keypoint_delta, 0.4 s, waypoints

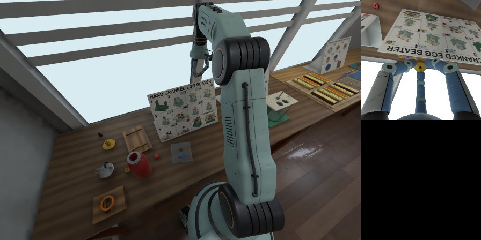R 94 348 634, 1 100 -2, -100 1 -4, 19, tips 0 -19 146, 15 9 146, -15 8 145. Base. Head -25 50. Camera 666, 0 76 64, 100 0 0

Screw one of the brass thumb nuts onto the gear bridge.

R499500501486500498514500500t500510496i488491493m511491494 B501433499 E501500
